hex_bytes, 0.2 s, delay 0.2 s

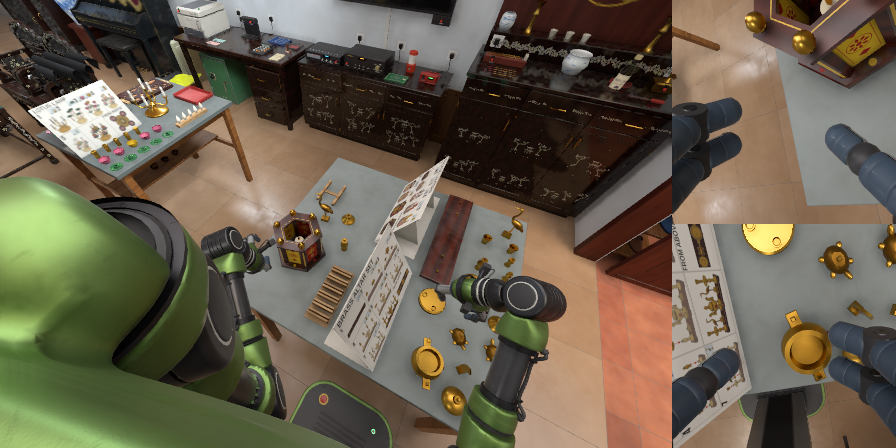R 315 674 246, 10 99 14, 84 0 -55, 53, tips 0 -36 145, 12 35 146, -12 34 146. L -250 743 455, -6 73 68, 54 60 -59, 50, tips 0 34 145, 12 -33 146, -12 -33 146. Base. Head 28 53. Camera 1820, 0 80 61, 100 0 0

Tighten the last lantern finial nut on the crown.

80080080080080080093A80080080080080080080080080073183172C7A25F83C69A7800800800800800800800800800800800800800800
